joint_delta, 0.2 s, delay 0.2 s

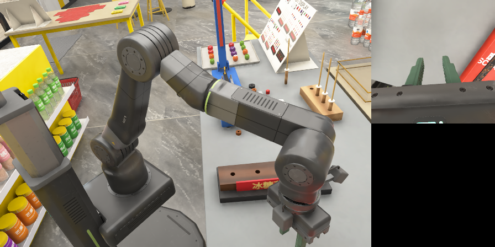R joints 78 42 59 0 79 -61, 118 -599 97, 0 0 -100, -30 -95 0, 34. Torso joints 328. Base. Camera -206 -726 664, 50 63 -60, 70 -70 -15

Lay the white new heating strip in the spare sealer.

R406465544503489425500 B500500500
